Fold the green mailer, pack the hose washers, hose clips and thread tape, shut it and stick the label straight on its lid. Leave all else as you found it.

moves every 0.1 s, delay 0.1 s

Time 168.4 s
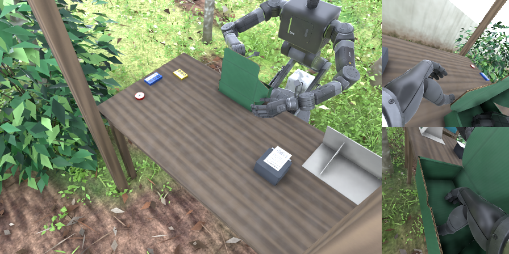C551 R573770542514599498507497400083t515497624i521595625m504596625r488596622l472597606e558737644 L577738481436544563572504569057t515489624i521418625m504417625r488416622l473414609e690723511

R500508502
hold
R500508502
Rt501501501
hold
Rt500502501 L501498502
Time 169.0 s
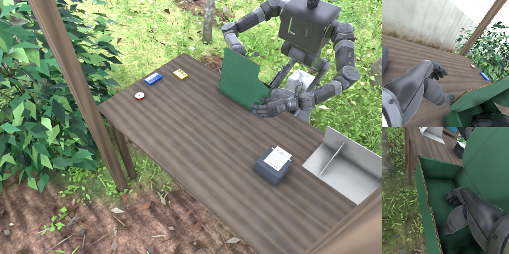C551 R573770542514599498507497400084t515497624i521595625m504595625r488596622l472597606e559738643 L577738481436544563572504569057t515489624i521418625m504417625r488416622l473414609e690723511

R500510503m499502501 L505498507499500501500
L511498514498500502500e523500496
Rt500503500 L515498522498500502500
L516498528
Ri500499500m500501500 L511499532500500501500t500502500
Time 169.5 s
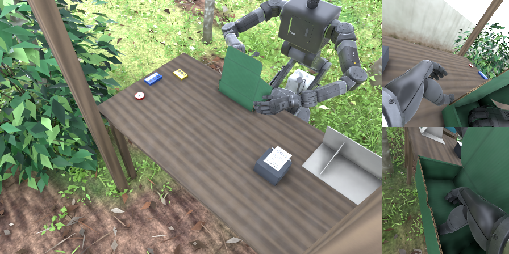C551 R573770542514599498507497400083t515497625i521595625m504595625r488596622l472597606e559738643 L581738487435543562571507570056t515488624i521418625m504417625r488416622l473414609e698723509

Rt500506501i500497500m500499500 L504500534t501501500m500501500r500502500l500502500
Rt500504501i500498500 L497500531t502503501
Ri500500501m500500501 L492499525t502502501i500502500m500502500l500501500
Rt500503500i500501500 L489498522t502499500m500501500r500502500l500502500
Rt500502500i500501500 L487499522t502494500i500504500m500502500r500504500l500504500
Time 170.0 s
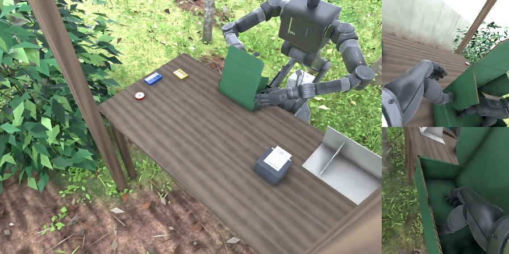C551 R573770542514599498507497400083t515496624i521594626m505595625r488596622l472597606e559738643 L582738501434543562571508570051t513485624i521419625m504418625r488418622l473416609e707722508

Rt500504501 L486499518t502489499i500506500m500503500e490491499
Rt500503501 L487499514t502490499i500506500m500504500r500505500l500505500e489491499
L488499510t502489498i500507499m500505499
L489500508t501496499i500504499r500506500l500505500
Rt500504500i500499500 L489499507t501499500m500504500r500506500l500506500
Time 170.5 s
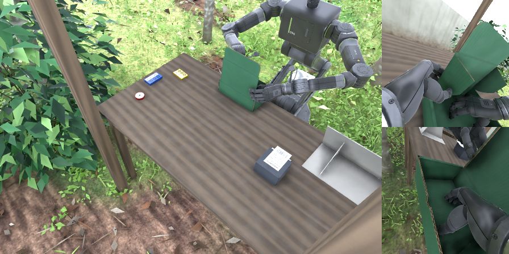C551 R573770542514599498507497400083t515496625i521595626m505595625r488596622l472597606e559738643 L577738508435543563572508569031t515471623i521427625m504424625r488424622l473423610e703718508

Rt500505501 L490499506i500501500r500505500
L491499504i500501500
Rt500504501 L492499503t501499500i500502500m500502500r500502500l500502500
Rt500503500 L493499503t501498500
Rt500504500 L494499502i500502500r500502500
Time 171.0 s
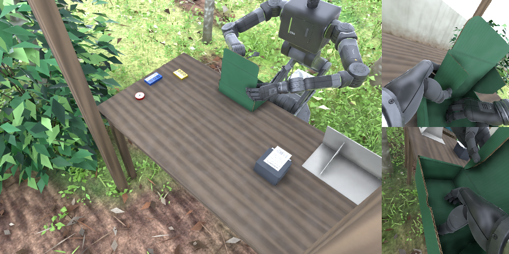C551 R573770542514599498507497400082t515497625i521594626m505595625r488596622l472597606e559738643 L572738510435543563572508569029t515472623i521429625m504428625r488431622l473429610e699717509

L495500502t501497500m500501500l500501500
Rt500504501 L495499501m500501500
Rt500503501i500501500 L495499501i500501500r500501500l500502500
Rt500502501 L496499501t501498500i500501500m500501500r500501500
Rm499500500 L497500501i500501500m500501500
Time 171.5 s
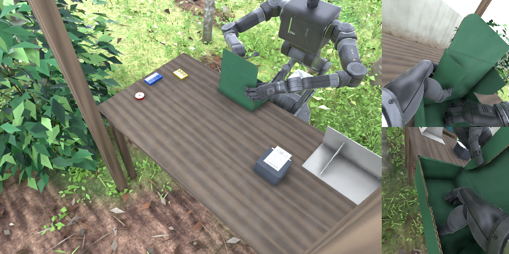C551 R573770542514599498507497400083t515497624i521594626m505595625r488596622l472597606e559738643 L570738510435543562572508569025t515470623i521431625m504429625r488433622l472431610e696717509

Rt500503500 L497500501t501497500i500502500m500502500r500501500l500501500
Rt500505500i500499500 L498499501r500501500
Rt500506501i500498500m500499500 L499499501t500497500i500502500r500502500l500501500
Rt500505501i500499500m500500501 Lt500495499i500502500m500502500r500502500l500502500
Rt500503501 Lt501494499i500503500m500502500r500502500
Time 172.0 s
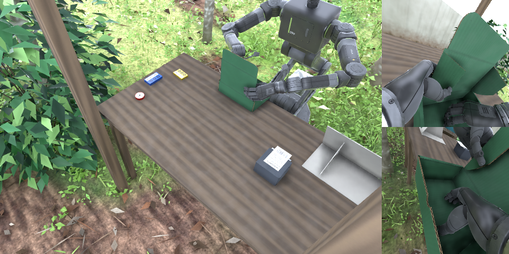C551 R573770542514599498507497400082t515497624i521593626m504595625r488596622l472597606e559738643 L569738510435543562572508569021t515468623i521434625m504431625r488435622l472432610e695717509

Ri500501500 Lm500503500l500502500
Rt500502500 L499499501500500501500t500498500m500501500r500502500l500502500
Lm500501500r500502500l500502500
Rt500503500 Lt500498500i500502500m500501500
Rt500503501 Lr500502500l500501500
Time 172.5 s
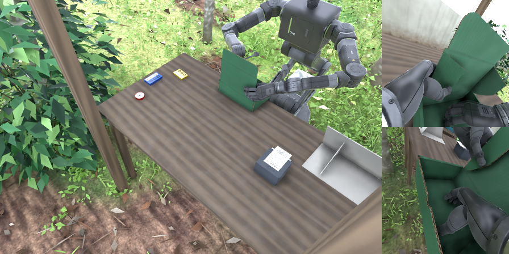C551 R573770542514599498507497400083t515496624i521594626m505595625r488596622l472597606e559738643 L569738510434542562571508569017t515467624i521435625m504434625r488438622l472436610e695718509

Rt500502501i500501500 Lt501497499m500501500l500501500
Lt501496499i500503500m500501500l500502500
Lm500501500
Rt500505500i500499500 L499500501i500503499m500501500r500501500
Rt500507501i500497500m499499500 Lm500501500r500502500
Lm500501500
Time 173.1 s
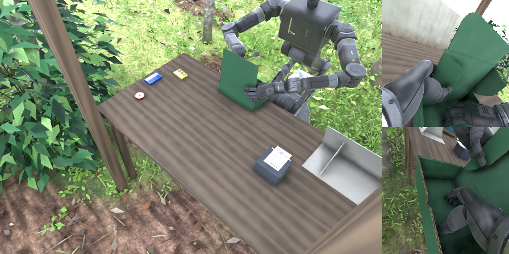C551 R573770542514599498507497400083t515497625i521595626m505595625r488596622l472597606e559738643 L569738510434542562571508569015t515465623i521436625m504436625r488439622l472438610e695718509

Rt500505501i500499500 Lt500497499
Rt500504500i500501500m500499500 Lt500496499i500502500
Rt500502500i500502500 Lt500494499i500503500m500501500
Rm500500501 Lt500494498i500504499
Li500504499m500502500l500501500
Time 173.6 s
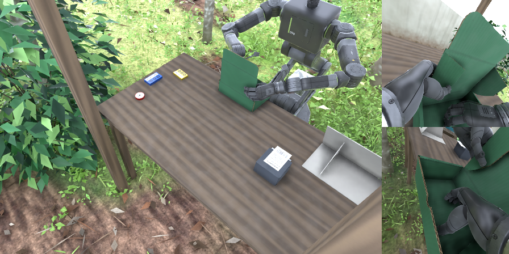C551 R573770542514599498507497400083t515497624i521593626m505595625r488596622l472597606e559738643 L569739510434542562571508569012t515464623i521437625m504437625r488440622l472438610e695718509

Rt500502501i500501500 Lt500497499r500501500l500502500
L500499500t500500501i500502500
Rt500501500
Rt500503500 Lt500498500r500501500
Rt500506501i500498500m499499500 Lt500496499i500503499m500501500r500502500l501501500
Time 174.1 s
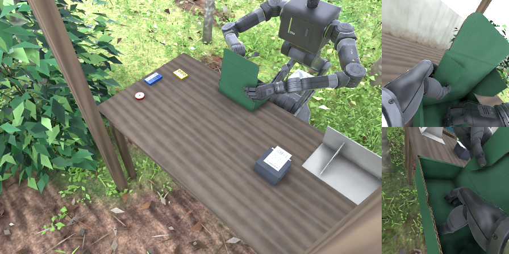C551 R573770542514599498507497400083t515496624i521595626m505595625r488596622l472597606e559738643 L569739510434542562571508569010t515463624i521439625m504439625r488441622l472440610e695718509

Rt500505501m499500500
Rt500504501i500499500 Lt501492497i500506498m500502499
Rt500503500i500501500 L501499501t501490496m500502499r500503499
Rt500502500 Lt500492498l500501500
Ri500501500 L502499501500499499500t500495499i500504499m500501500r500502499
Rt500502501i500501500 L503499500t500498500i500502500r500501500
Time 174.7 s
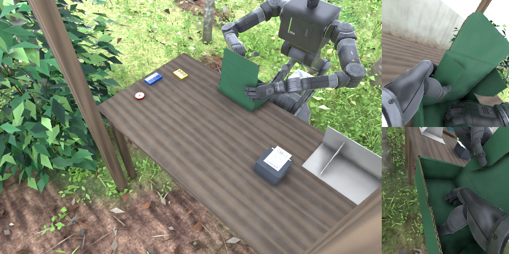C551 R573770542514599498507497400083t515497624i521594626m504595625r488596622l472597606e559738643 L569739510434542562572508569007t515461623i521440625m504440624r488442622l473441610e695718509

Rt500501501m500500501 L503499500t500499500i500501500r500501500
L503499500t500500499i500499500m500499500r500499500l500498500
Rt500502500 L504498500t500498499i500501499m500501499r500502500l500501500
Rt500507500i500498500m499499500 L505498500t500499499i500501499m500500499r500501499l500499500
R501510503t500508501i500497500 L506498499500500499500t500500499i500499500m500499500r500500499l500498500
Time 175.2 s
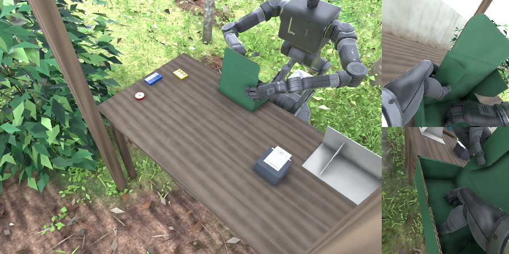C551 R573770542514599498507497400083t515497625i521595626m505595625r488596622l472597606e559738643 L570738510434543562571508570010t515463624i521438625m504439625r487440623l473441610e697717509

Rt500507501 L506499499t500508500i500492500m500492500r500493499l499492500
Rt500505501i500500501 L507499499t500506500i500495500m500496500r501493499l500492500
Rt500503501i500501500m500499501 L507499498t500511500i500493500m500493500r501490499l500490500
R500510502i500502500 L507499497i500497501m500497501r500495499l501495500
Ri500501500 L508499496t500513500i500493501m500492501r500493500l500492499
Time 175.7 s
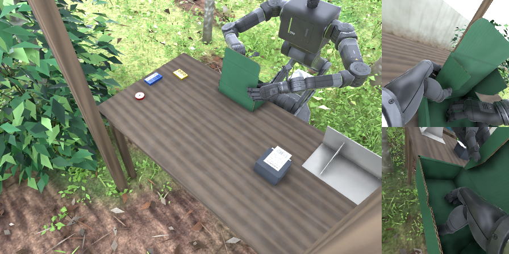C551 R573770542514599498507497400082t515497624i521593626m504595625r488596622l472597606e559738643 L574738509434543562571507570026t515473624i521432625m504432625r488432622l472432610e700716508

Rt500506501i500499500 L510500494t500509500i500497500m500496500r500498500l500496499
Rt500508501i500497500m500499500 L511500492t500512500i500493500m500492500r500494500l500492500
Rt500510501i500497500 L512499490t500507500i500497500m500497500r500497500l500497500
Rt500509501 L514499486i500492500m500493500r500493500l500494500
R501509502t500508501 L515499483t500497501i500496500m500497500r500496500
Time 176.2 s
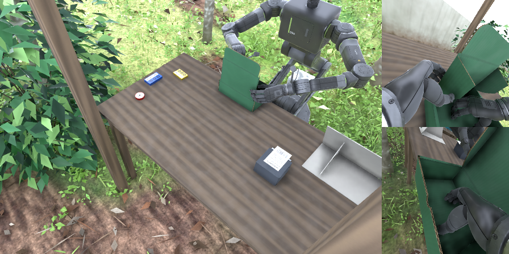C551 R573770542514599498507497400081t515497625i521592626m504595625r488596622l472597606e559738643 L579738505435543562571507570051t515489624i521423626m504423625r488424621l473422609e705719508

R501499502t500506501i500501500 L514499482t500501501i500492500m500493500r500492500l500493500
R501486502t500502501i500504500m499500501r500501500l500501500 L513498483t500499500i500498500m500498500r500497500l500497500
R500467501t500498499i500506499m500502500r500502500l500502499 L518496494495500498500t500501500i500499500m500498500r500497500l500497500
R501452501t500494499i500505499r500502500 L526492510489501495500t500499500m500501500r500501500l500501500e526477499
R502449507499501500500m500503500r500502500 L537488523483502492500i500502500e537463501
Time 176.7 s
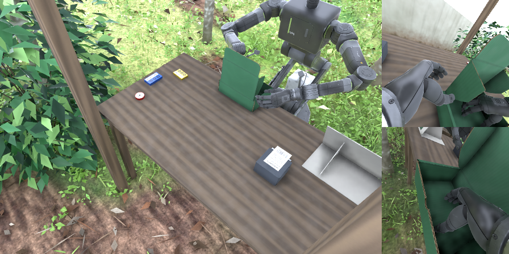C551 R573765542514599499507497400081t515500625i521595626m504596625r488597622l472597606e558735643 L586738497435545561571507570057t515489624i521417626m504417625r488417621l472415609e710721508

R502455513500502500500i500502500 L542487528479502490500t500498500m500502500
R500462524500503500500i500501500 L539490533478501489500t500498500i500501500m500501500r500502500l500502500
R500472534500505500500 L531495537479500490500t500493500i499503500m500502500r500503500l500503500
R498481541499506500500 L515500541483498493500t500497500i500503500m500503500
R496485542498507500500 L501504543486497497500t500494500i500504500
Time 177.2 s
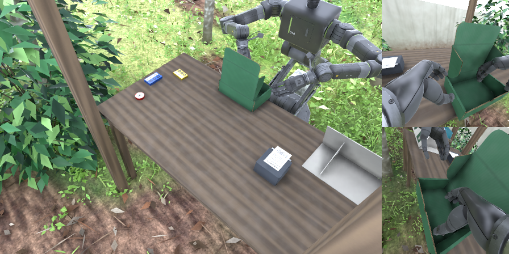C551 R574744549514599497504497400088t515495625i521598625m504599625r487599622l473597606e554726648 L605735508444570544574518565054t515487624i521418626m504419625r488419621l472417609e729703511

R494490542497508500500 L492507546488496498500t500500499i500501500m500501500l500501500
R492491546496510500500 L487509550488495499500t500498500i500502500m500501500r500502500l500502500
R490490550495511501500e496496557 L484509555487495500500t500494499i500504499m500503499r500504500l500503500
R489490552495511501500e500493560 L483509557487495501500t500499500i500503500m500503500e444507493
R490490549495510500500 L483510557487494501500t500497500i500503500m500501500r500504500l500503500e430505498
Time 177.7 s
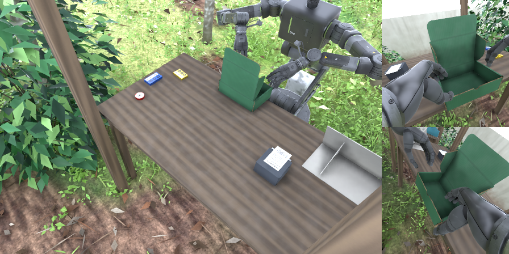C551 R571737573511599488486490401088t515495625i521598625m504599625r487599622l473597606e551725672 L603739533446582519570532564043t515481624i521424625m504422625r488422621l472421609e719705508

R492492541496509500500 L483510555487494501500t500501500i500501500r500501500l500501500e423506504
R495495530497507500500 L485510553488494500500t500501500r500502500l500503500e418507512
R498497516 L487509545489495500500t500496500i500503500m500502500l500502500e427506517
L491507533492496500500t500499500i500501500m500504500e446505516
L496503516t500497500i500502500m500501500
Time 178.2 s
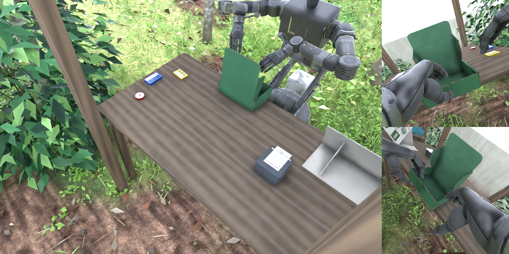C551 R567734591509598480473483405088t515495625i521598625m504599625r487599622l473597606e554722695 L595744560444582495563547561039t515479624i521427625m504424625r488426622l472425609e682708512

Lt500502500i500499500m500502500
L502499499i500499500
Li500499500
hold
Li500501500
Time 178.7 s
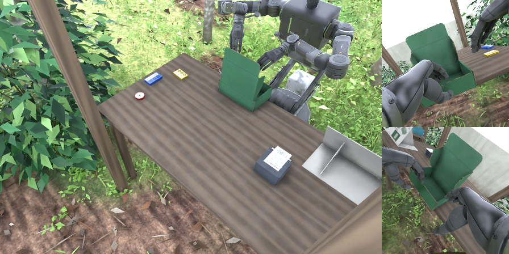C551 R567734591509598480473483405088t515495625i521598625m504599625r487599622l473597606e554722695 L594745564444582491562549561037t515479624i521427625m504427625r488426621l472425609e675709515

L502500499
R501500499
hold
hold
hold
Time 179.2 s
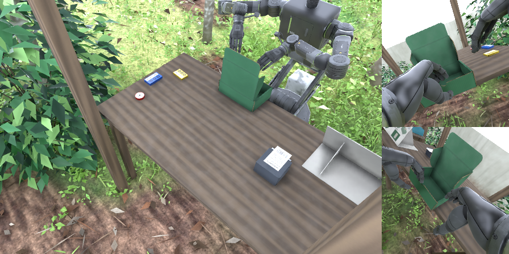C551 R567734591509598480473483405088t515495625i521598625m504599625r487599622l473597606e554722695 L594745564444582491562549561037t515479624i521428625m504427625r488426621l472425609e675709515

L501513498
L500528496e503518499
L497538492500501501500e505522499
L492535487e506520500
L487525483e505513499
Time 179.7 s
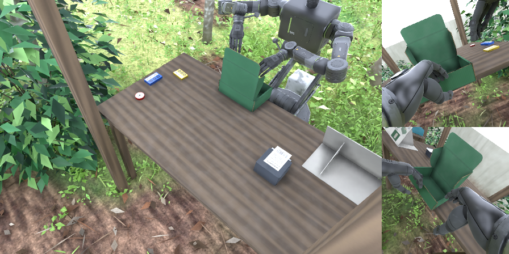C551 R567734591509598480473483405088t515495625i521598625m504599625r487599622l473597606e554722695 L592757561443582492562550560037t515479624i521428625m504427625r488426621l472425609e676715514

L482513481e503505499
L481505480e502499499
L481501480e501496500
L482499480e501496500
L482498481e499497500
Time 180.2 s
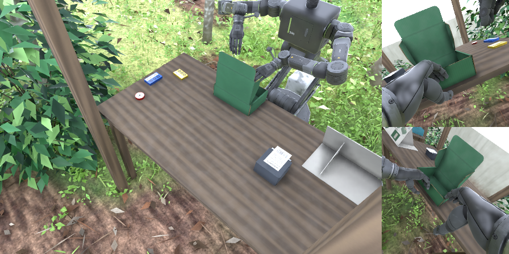C551 R567734591509598480473483405088t515495625i521598625m504599625r487599622l473597606e554722695 L583762552443582492562550560037t515479624i521428625m504428625r488427621l472425609e678718514

L484498483e499498500
L489497487i500499500m500499500l500499500e499497500
L502490496499501500500e504493498
L516482503499502499500t500503500i500496500m500496500r500497500l500497500e511487495
L527473500499505497500t500504500i500496500m500496500r500495500l500496500e526477491
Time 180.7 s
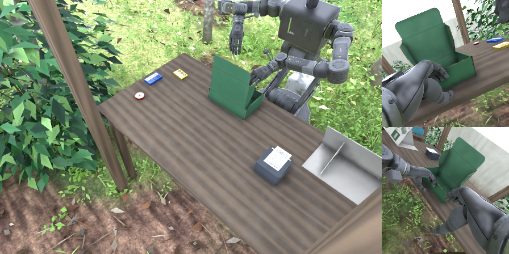C551 R566734591509598480473483405088t515495625i521598625m504599625r487599622l473597606e554722695 L578760546443582492563550559038t515479624i521427625m504427625r488427621l472424609e678715513

R502498500 L532469490498508494500r500497500l500497500e539469489
L535466478497511492500t500507500i500493500m500493500r500493500l500493500e554462489
L535467472498513490500t500503500i500498500m500498500r500498500l500498500e560462494
L534465469498514490500t500507500i500494500m500494500r500493500l500494500e562462500
Re500500501 L533466471498514490500t500502500i500498500m500498500r500498500l500498500e556464506
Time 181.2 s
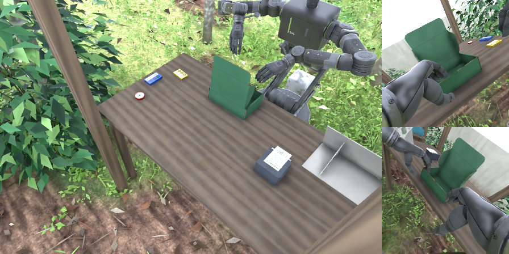C551 R567734591509598480473483405088t515495625i521598625m504599625r487599622l473597606e554722694 L595745537454589498578542545051t515486624i521420625m504420625r488420622l472417609e700700509

L529470475498512492500t500507500i500493500m500493500r500493500l500493500e544470510
L523475480498509494500t500508500i500492500m500492500r500492500l501495499
L513487489499505496500i500493500
L505494496l500498500
hold
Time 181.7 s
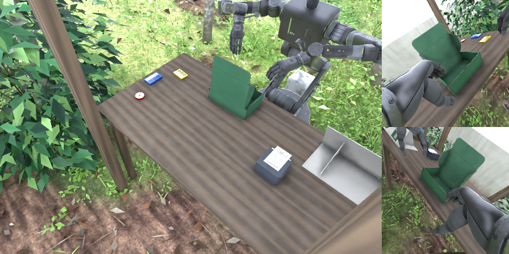C551 R567734591509598480473483405088t515495625i521598625m504599625r487599622l473597606e553723694 L606733527463593502589535531071t515496624i521410625m504410625r488409622l473409608e721687512

L501499501l500498500
L501498501
R502495501e502497500 L501495501e501503499
R502489501e503494500 L501489501e502506498
R501482501499500501500e504489499 L502482501499500501500e502503499
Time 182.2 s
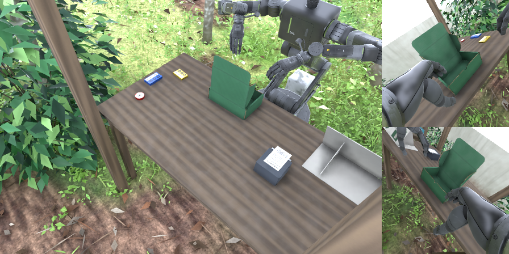C551 R567733591509598480473483405088t515495625i521598625m504599625r487599622l473597606e554722694 L606732527464593502589534531072t515497624i521410625m504410625r488409622l473407608e721687512

R501479501e504487498 L502479501l500501500e502499500
R501473501e504483497 L501474500e501495501
R501472501e504481497 L501472500l499500500e501492502
R501476501e504481498 L501475500e501490502
R501479500e504482499 L501479501l500499500e500489502
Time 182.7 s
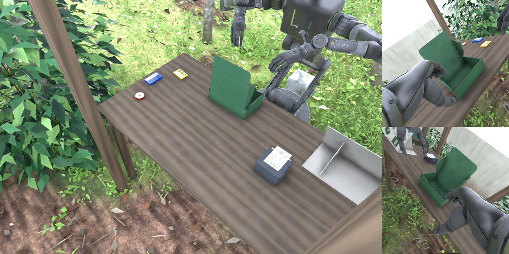C551 R567721591508598480473482405088t515495625i521598625m504599625r487599622l473597606e556715693 L606720527463593501588535531072t515497624i521410625m504410625r488409622l472408608e722686512

R500478500e504481499 L501479501e500488502
R501479501e504481500 L501479500e500487503
R501479501e504482500 L501479500e500487502
R501480501e504481500 L501480501e499487502
R500479500e503481499 L500479501e499487502
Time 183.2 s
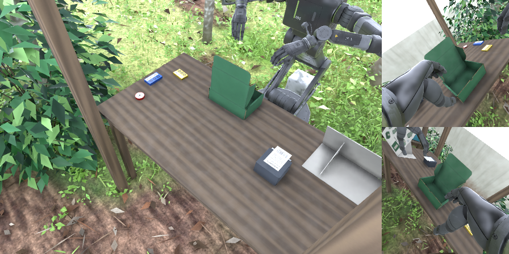C551 R567710591508598480473482405088t515495625i521598625m504599625r487599622l473597606e558705693 L606709527463593501589535531072t515497624i521410625m504410625r488409622l473407608e722679513

R501481500e503483499 L500481500e499488502
R501480500e503483499 L501481500e500488502
R500480501e503481499 L501479500500500500500e500487502
R500481501e503482499 L501480500e499488502
R501480501e503482499 L501481500e499489502
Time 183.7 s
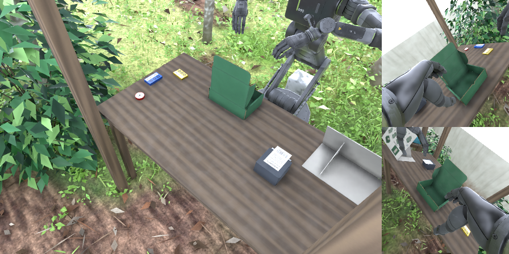C551 R567700591508598480473483405088t515495625i521598625m504599625r487599622l473597606e559695693 L606699527463593501589535531072t515497624i521410625m504410625r488409622l473407608e722672514

R501478500e502481498 L501479501e498489502
R501480500500500500500e502482498 L501480501e498490501
R501482500e502484498 L501482500e498492501
R500481500e502484498 L500482500500500500500e497493501
R500484501e502486499 L501485500e497495501
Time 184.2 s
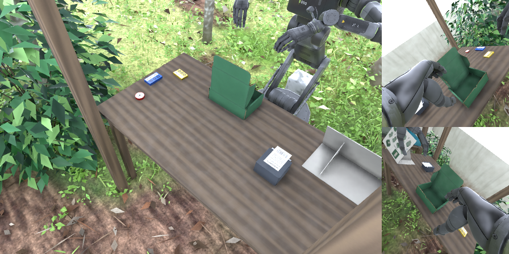C551 R567690591508598480473483405088t515495625i521598625m504599625r487599622l473597606e560686692 L606690527463593501589535531072t515497624i521410625m504410625r488409622l473407608e722667515

R501490501e503491500 L501490500e498501501
Re502497499 Le498506501
hold
hold
R501497501500500500500 L501497501500500500500
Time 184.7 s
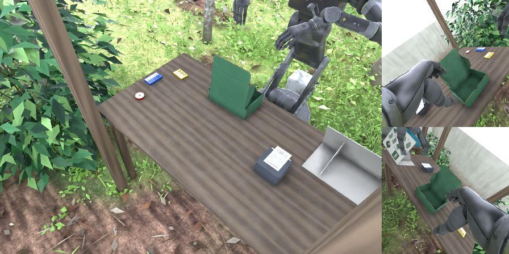C551 R567688591508598480473483405088t515495625i521598625m504599625r487599622l473597606e561683692 L606687527463593501589534531072t515497624i521410625m504410625r488409622l473407608e721668516

R501498501
B501500500
B505498500
B512496500
B520494501
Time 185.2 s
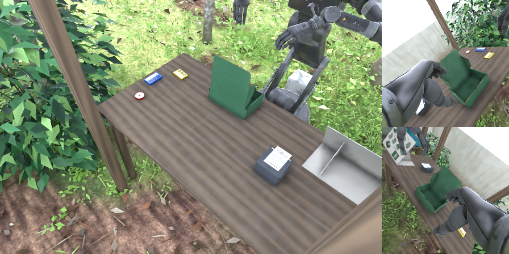C551 R566687591508598480473483405088t515495625i521598625m504599625r487599622l473597606e561683691 L605686527463593501589535531072t515497624i521410625m504410625r488409622l473407608e720668515

B527491501
B535488501
B542486502
B547485502
B551484502
